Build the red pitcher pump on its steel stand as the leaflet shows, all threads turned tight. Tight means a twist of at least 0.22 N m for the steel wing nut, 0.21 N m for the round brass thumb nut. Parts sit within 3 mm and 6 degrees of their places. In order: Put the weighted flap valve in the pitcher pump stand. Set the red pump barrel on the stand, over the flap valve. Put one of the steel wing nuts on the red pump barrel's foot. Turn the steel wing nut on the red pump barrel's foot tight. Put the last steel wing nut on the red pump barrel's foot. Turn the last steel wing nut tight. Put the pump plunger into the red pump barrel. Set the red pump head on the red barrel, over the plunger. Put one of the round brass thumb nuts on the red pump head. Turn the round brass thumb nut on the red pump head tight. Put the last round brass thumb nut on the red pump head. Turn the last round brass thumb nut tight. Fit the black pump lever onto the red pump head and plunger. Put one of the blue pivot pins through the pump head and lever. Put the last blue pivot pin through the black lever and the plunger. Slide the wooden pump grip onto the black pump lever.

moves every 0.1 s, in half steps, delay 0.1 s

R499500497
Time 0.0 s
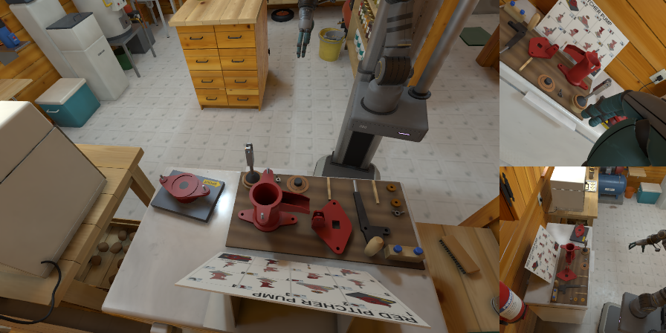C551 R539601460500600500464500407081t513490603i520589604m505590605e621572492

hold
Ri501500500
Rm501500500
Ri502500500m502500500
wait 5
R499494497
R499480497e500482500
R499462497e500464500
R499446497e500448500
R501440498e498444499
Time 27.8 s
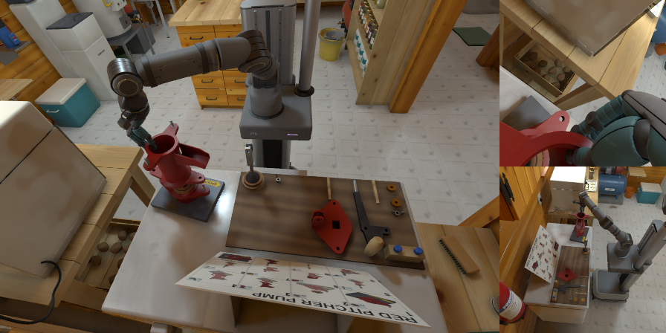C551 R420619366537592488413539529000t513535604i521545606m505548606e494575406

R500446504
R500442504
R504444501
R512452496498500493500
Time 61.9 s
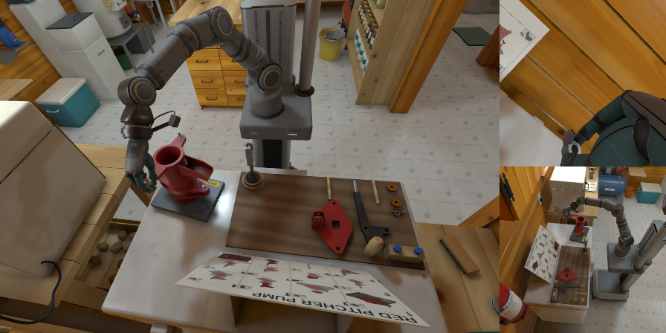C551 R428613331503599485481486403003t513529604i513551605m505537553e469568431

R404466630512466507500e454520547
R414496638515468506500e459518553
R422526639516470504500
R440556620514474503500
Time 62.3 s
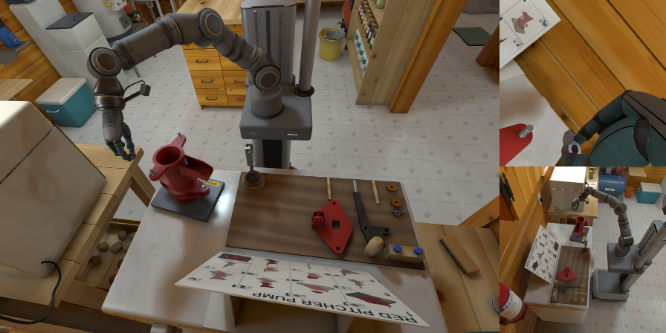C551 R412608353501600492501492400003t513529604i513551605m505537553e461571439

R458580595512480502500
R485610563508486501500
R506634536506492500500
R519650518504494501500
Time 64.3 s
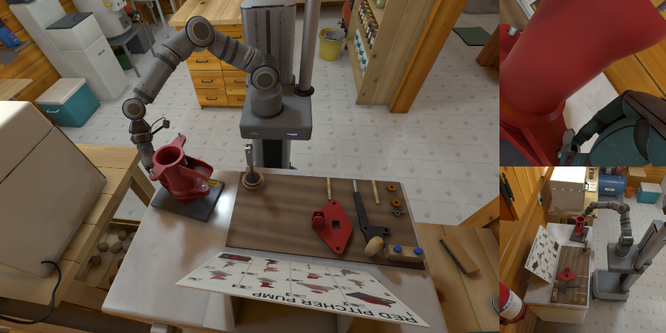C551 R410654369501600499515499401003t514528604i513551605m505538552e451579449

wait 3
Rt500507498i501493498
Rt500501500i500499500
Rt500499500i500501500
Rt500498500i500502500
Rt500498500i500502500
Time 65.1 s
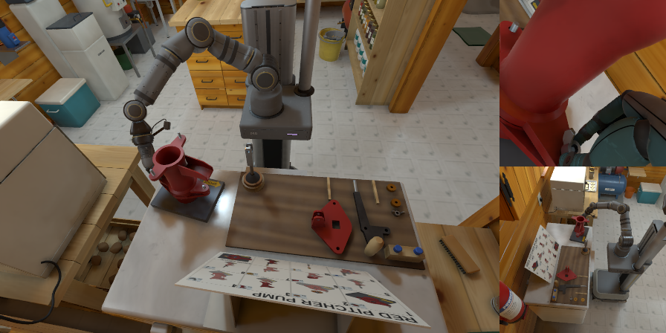C551 R410655369501600499515499401005t515527605i513552606m505538552e451579449

R500500500t500497500i500502500
Rt500492500i500508500m500499504
Rt499487500i500513500m500498506
Rt499483500i500517500m500499507
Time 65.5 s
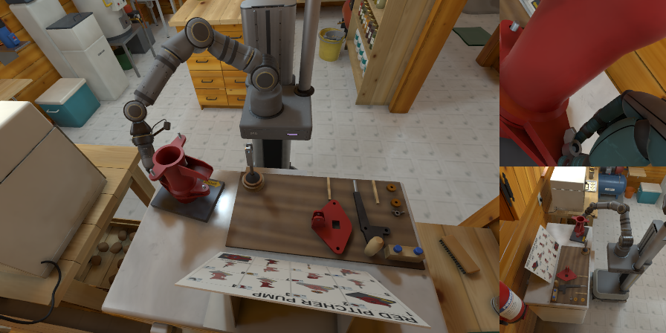C551 R410655369501600499515499401010t514523605i513556606m505538553e451579449

Rt499482500i500518500m500500505
Rt499482500i499517500m500500504
Rm500500503
Ri500505499
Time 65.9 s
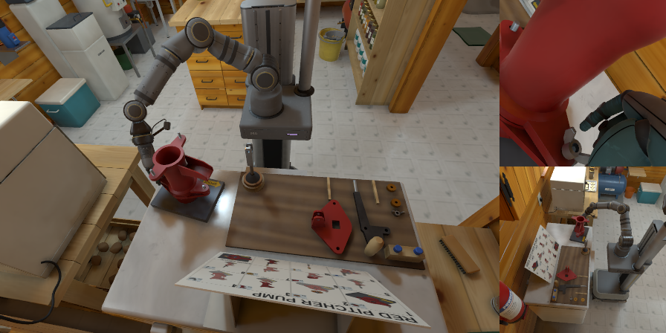C551 R410655369501600499515499401041t513503605i513578606m505536560e451579449

hold
hold
R501498498
R502494501
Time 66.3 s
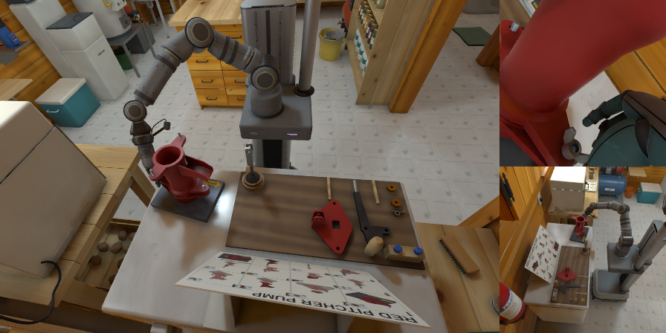C551 R410655369501600499515499401050t513496605i513582605m505536562e451579449

R504488501500502500500
R505482504
R506478507499504502500
R505478508497504501500
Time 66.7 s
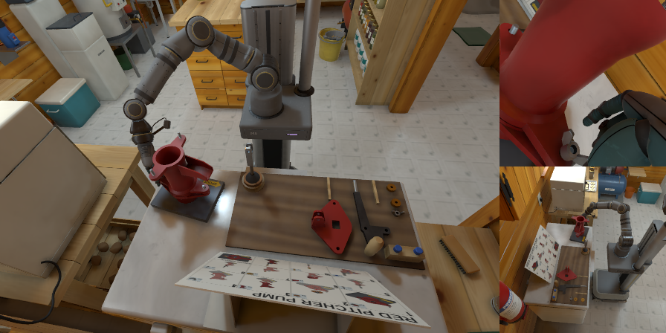C551 R410654370500600499514499401051t513496605i513583605m505536562e452578450

R505478510497506501500
R505482510
R505482510498504499500
R504486512498504499500
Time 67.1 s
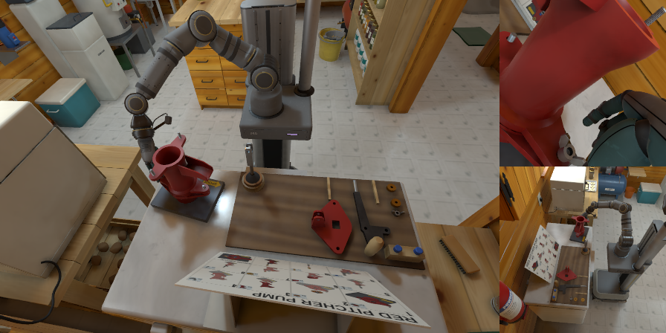C551 R411650371500600498511498401051t513496605i513583605m505536562e454575452

R501488513498506499500
R501490515
R500492517500504500500
R500494517498504499500
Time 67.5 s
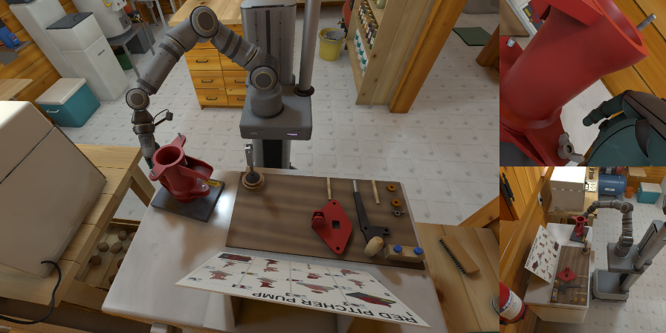C551 R411648374500600497509497400051t513496605i513583605m505536562e456573454

R499496519498504499500
R497500518498504499500
R496500522500504500500
R496504522500504500500
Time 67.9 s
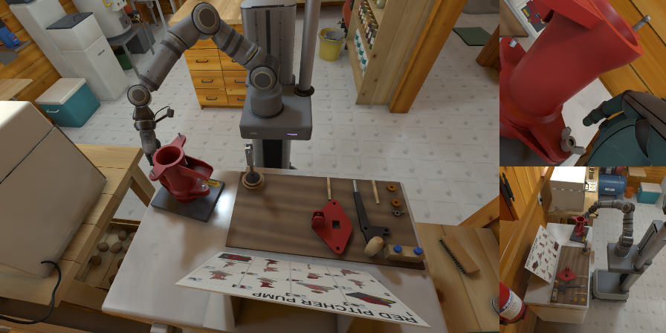C551 R411647377500600496506496400051t513496605i513583605m505536562e457572456

R495504524498506499500
R495504519
R496502516
R499502508
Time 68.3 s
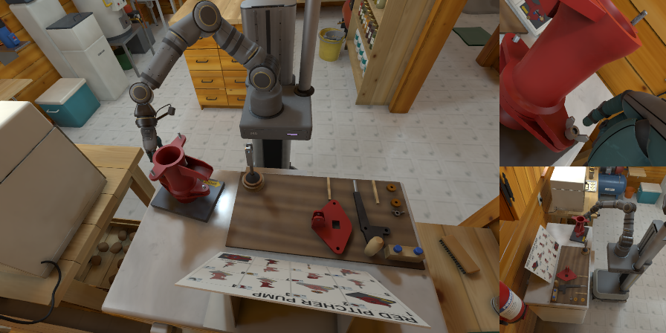C551 R410648381500600495503495400051t513496605i513583605m505536562e458571459

hold
hold
hold
R497502486
R495506474
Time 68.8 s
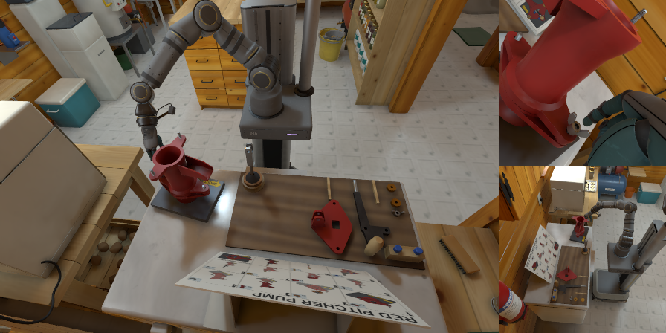C551 R410648382500600495503495400051t513496605i513583605m505536562e458571460

R493512467
R493518467
R493522478
R493524489
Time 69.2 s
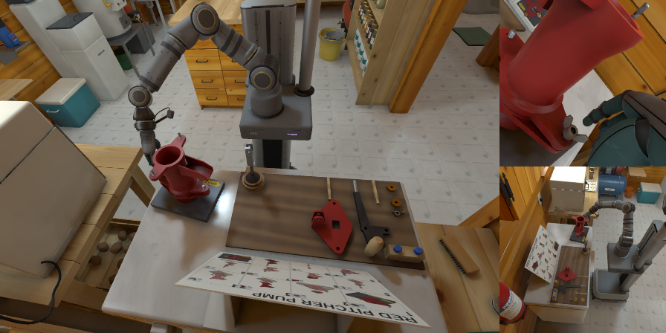C551 R409650378500600495503495400051t513496605i513583605m505536562e456573457

R489518500
R482510508
R482504514
R485500522
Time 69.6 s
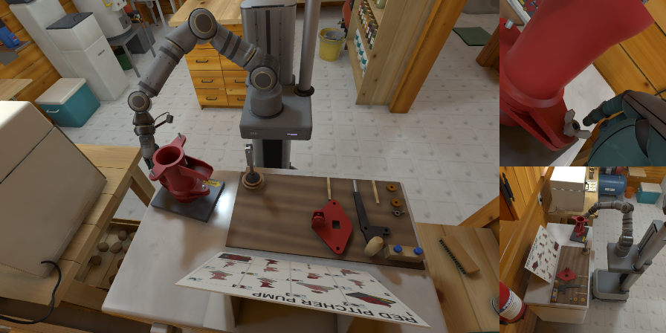C551 R407653377500600495503495400051t513496605i513583605m505536562e453576456

R492500527
R501500530
R510500530
R519500529i500496501
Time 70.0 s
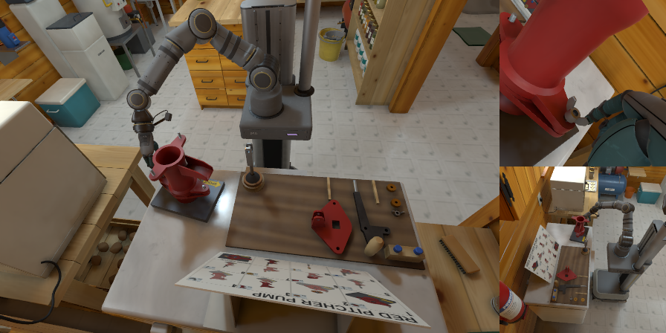C551 R405653381500600495503495400052t513496605i513586604m505536562e453576458

R529500519
R535500509i500494502
R536500496i501494502
R534500483
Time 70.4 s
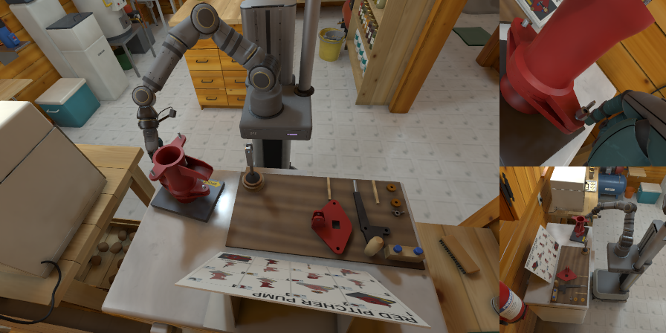C551 R409653385500600495503495400051t513496605i512584605m505536562e456573461

R527500474i502497501
R519500467
R507500464i502502500
R494500464i502504499
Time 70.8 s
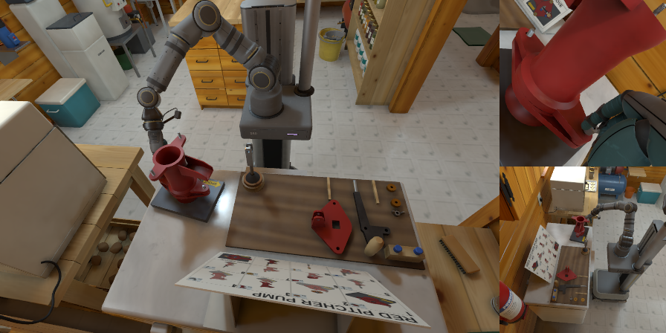C551 R413653382500600495503495400048t513496605i512577607m505536562e457572460

R484500468i502506499
R474500473i501508498
R467500485i500509498
R465500495i499508498
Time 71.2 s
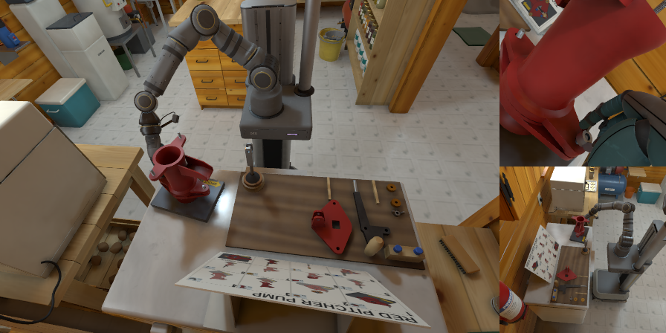C551 R412654377500600495503495400048t513496605i515578607m505536562e455574457

R465500508i499507498
R470500518i498505499
R479500528
R487500534i497499500
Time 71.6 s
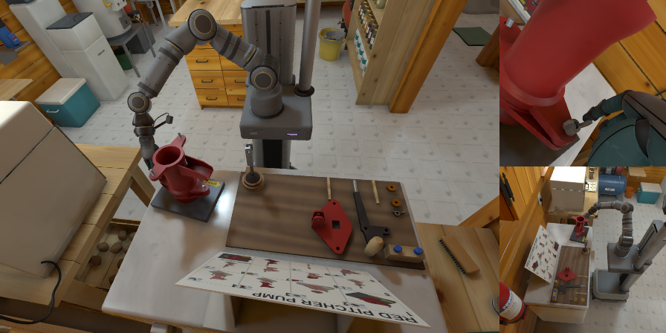C551 R407654377501600495504495400053t513496605i515587604m505536562e453576456

R500500534i497496501
R510500531i497493501
R520500527i498492502
R529500519i499491502e517486523
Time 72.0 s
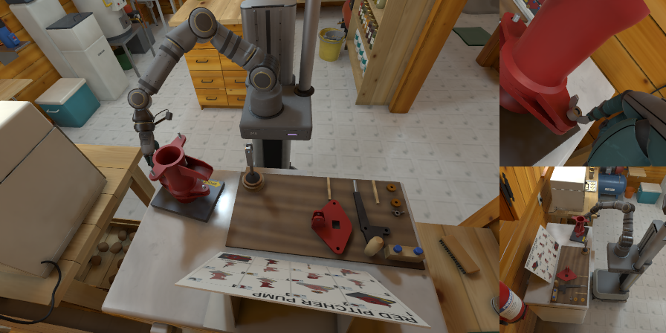C551 R406654382500600495503495400054t513496605i512590603m505536562e454575459

R535500509i500491502
R535502498i501492502
R534500485i502494502
R526500476i503497501
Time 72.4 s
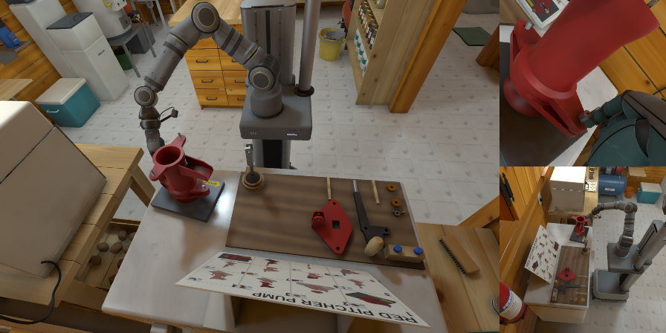C551 R410654384500600495503495400050t513496605i510581605m505536562e456573462

R517500466
R508500462i503502500
R494500464i503505500
R484500468i502506499
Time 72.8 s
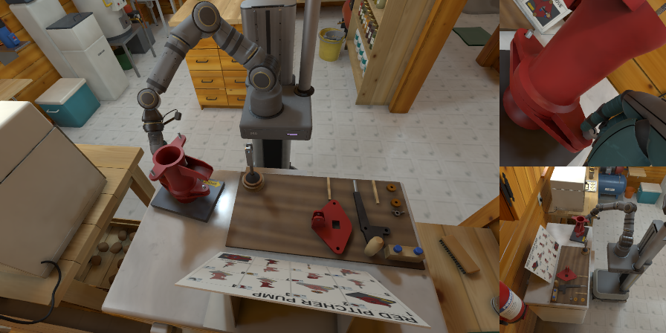C551 R414654380500600495503495400047t513496605i512575606m505536562e457573460

R475500476i501509499
R468500484i500509498
R466500500i499509498
R469500510i499506498
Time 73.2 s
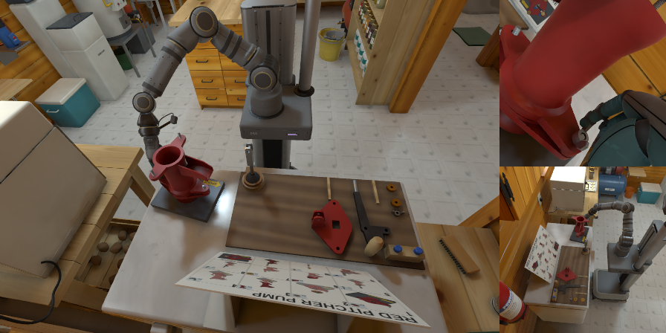C551 R411654376501600495504495400050t513496605i515581607m505536562e454575456

R478500513i499505498
Ri498504498
Ri498503497
R493500502i498502497
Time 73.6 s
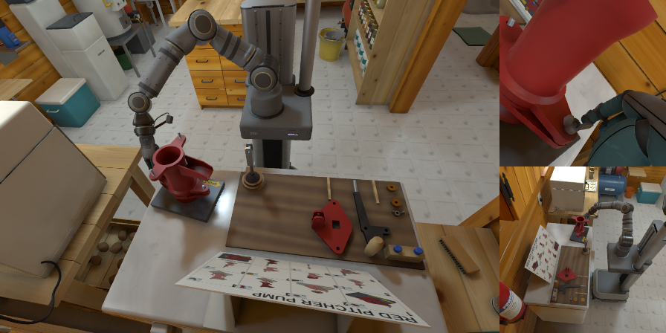C551 R407654377501600495504495400051t513496605i516584606m505536562e453577456

Ri497500497
Ri497499498
R496498505i497498500
R492498514
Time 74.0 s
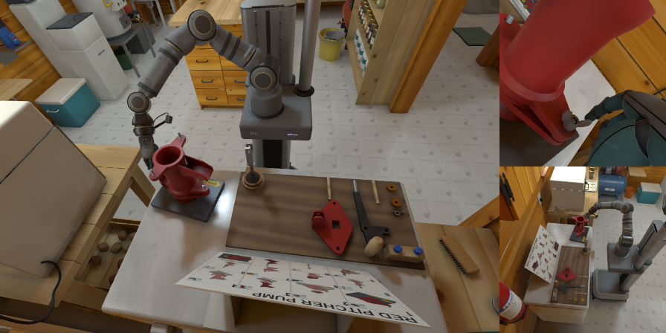C551 R406654377500600495504495400052t513496605i513586602m505536562e453577456

R492498522i498497502
R495500530i498496502
R506500530i498494503
R517502530i499493503
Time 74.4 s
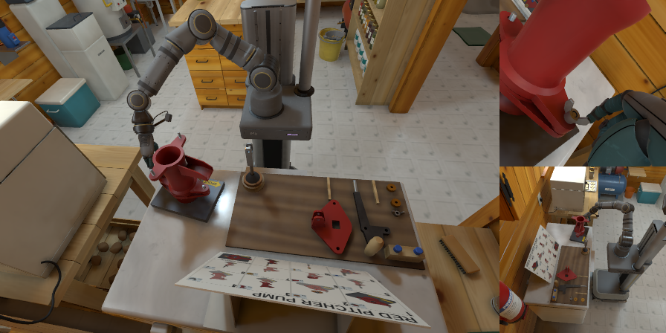C551 R405654380500600495503495400053t513496605i512587603m505536562e453577458

R526502521i500492503
R532502512i502492502
R534500500i502492502
R534500489i503495501
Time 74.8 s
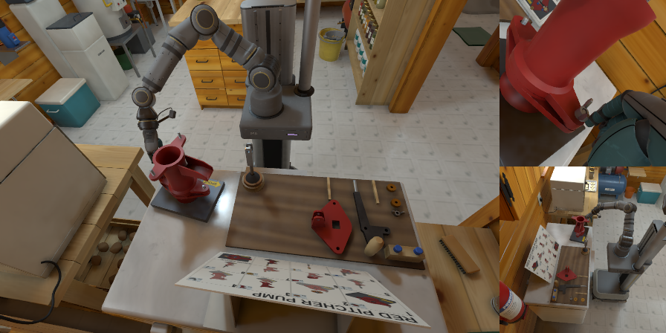C551 R408654384500600495503495400051t513496605i510583605m505536562e455574461

R529500479
R521500472i503501500
R511500466i503503500
R501500464i503505499
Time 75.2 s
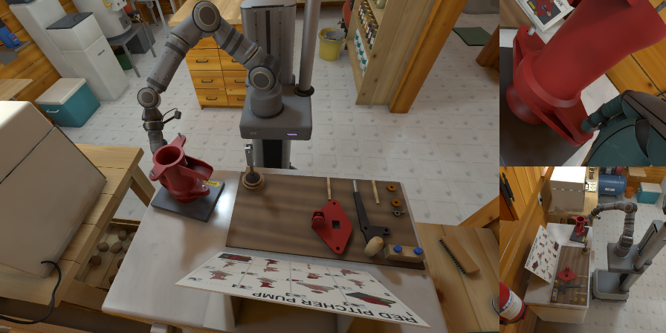C551 R413654382500600495503495400048t513496605i512576606m505536562e457572461

R489500466i502506499
R479500471i501508499
R470500478i500509498
R465500491i499508498
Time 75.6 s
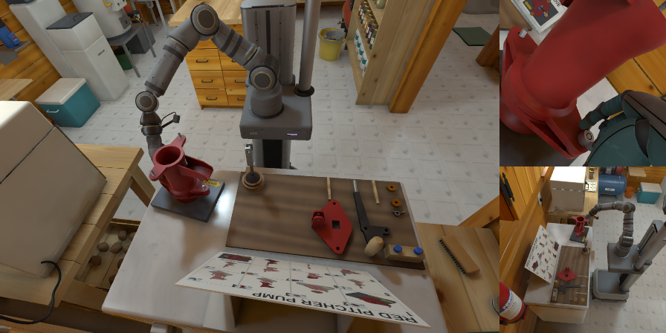C551 R412654377500600495503495400048t513496605i515578607m505536562e455574457

R464500504i499506498
R466500515
R474500524i498502499
R484500530
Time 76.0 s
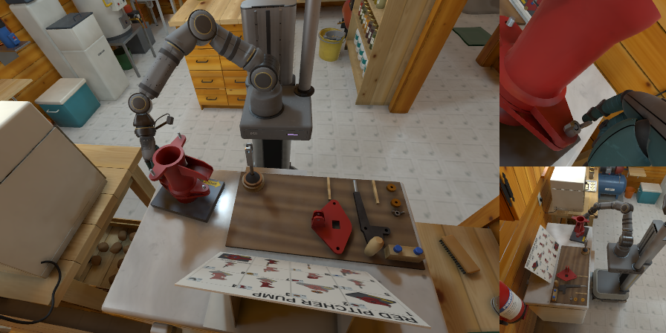C551 R407654377501600495504495400052t513496605i516586605m505536562e453577456

R495500535i497498500
R506500534i497496501
R517500530i497494502
R526500523i498492502
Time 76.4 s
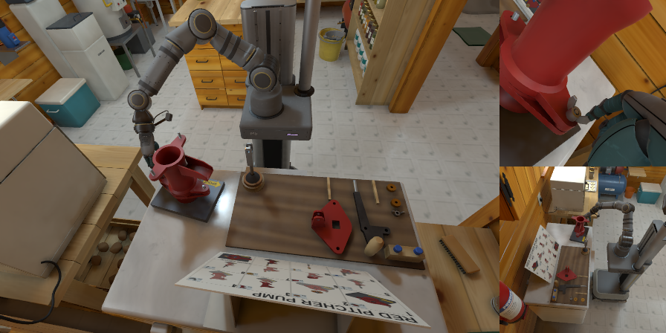C551 R406654382500600495503495400054t513496605i513589603m505536562e453576459

R534500513i499491503
R535500503i501491503
R536500490i502492502
R531500480i503494501
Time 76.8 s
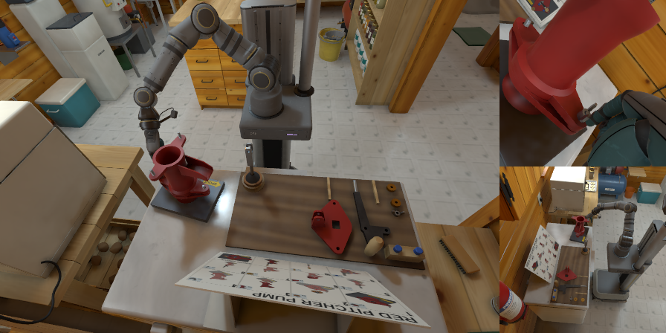C551 R410654384500600495503495400051t513496605i510584605m505536562e456573461

R523500474
R514502475i503501500
R505502476i503504500
R499502480i502505500
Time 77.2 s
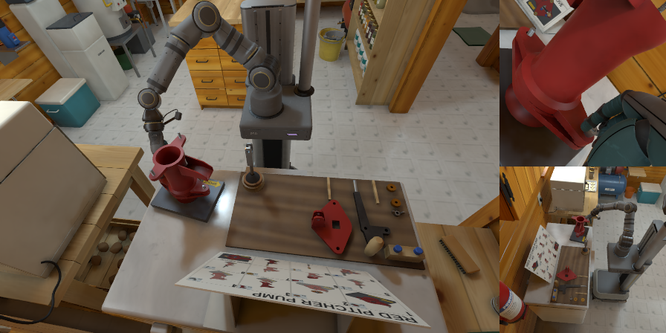C551 R413654381500600495503495400047t513496605i512576606m505536562e457572460

R496500483i502506499
Ri501508498
Ri500511498
Ri499514497
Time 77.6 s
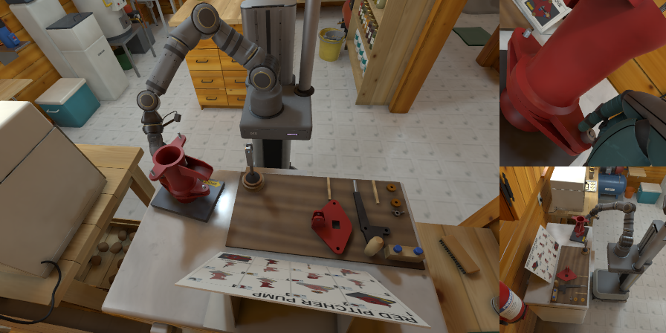C551 R413654379500600495503495400046t513496605i514573607m505536562e456573459

Ri499515497
Ri499516496
Ri498517496
Ri498518495
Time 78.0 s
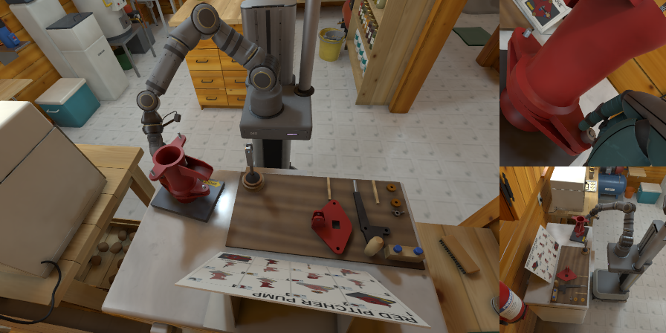C551 R413654379500600495503495400047t513496605i514575607m505536562e456573458

Ri498517495
Ri498514495
hold
hold
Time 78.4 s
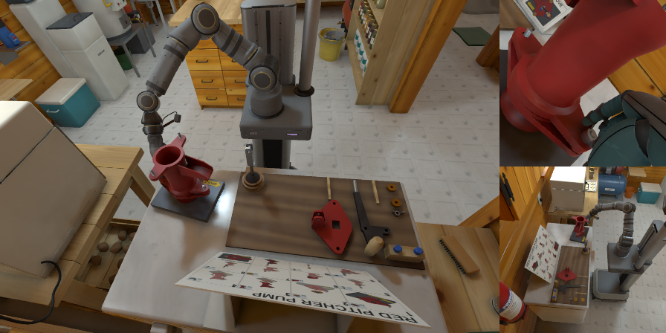C551 R413655379501600495504495400051t513496605i514583606m505536562e456573458

R495498490i498511495
R492498486i498510495
R487498482i497509495
R483498483i497507495
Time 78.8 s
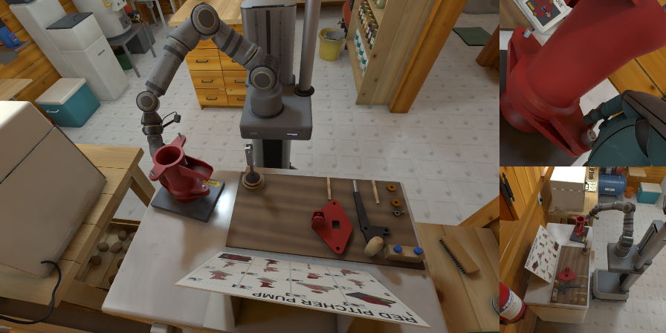C551 R413655378501600495504495400052t513496605i514586605m505536562e456574458

R480500484i496508495
R479500488i496509494
R478500490i495510493
R478500492i495512492
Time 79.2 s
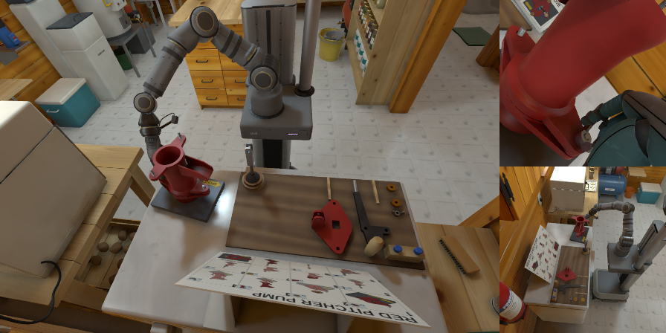C551 R412654377501600495505495400050t513496605i515582606m505536562e454575456

R479500492i495514492
Ri492514491
Ri490514491
R485500494i489513493
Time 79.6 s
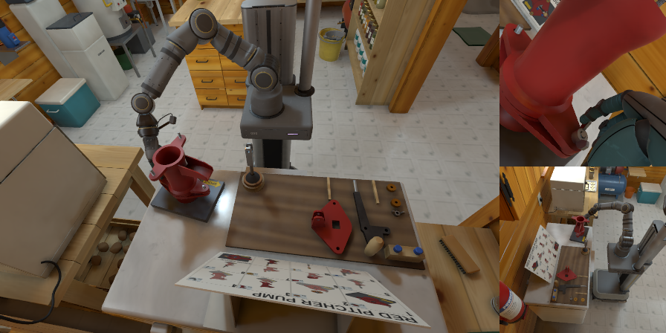C551 R411655376501600495506495400050t513496605i518582605m505536562e453576456

Ri488513494
Ri488512495
Ri488512496
Ri487512496
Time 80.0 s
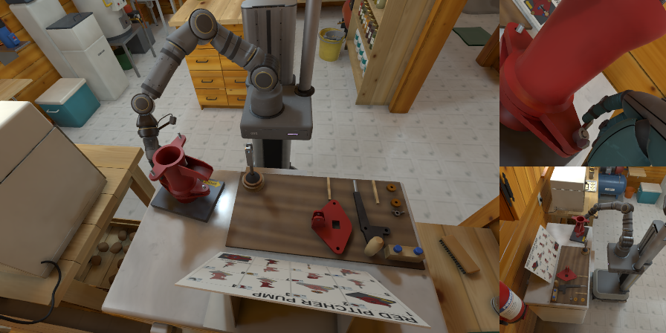C551 R411655376501600495506495400051t513496605i516584603m505536562e453576456

Ri488511496
R481500493i488511495
R474502495i487510495
R472502496
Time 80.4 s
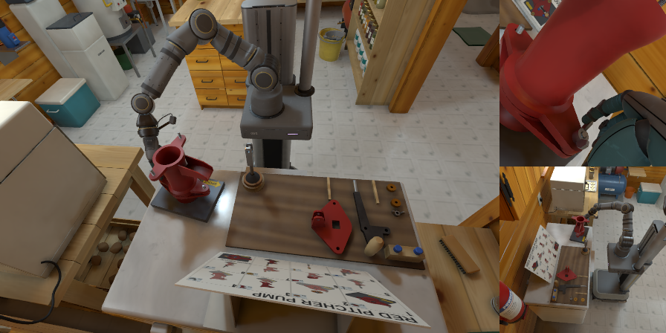C551 R411655376501600495506495400051t513496605i515584605m505536562e453576456

R472502496
Ri486509494
R476502495
hold
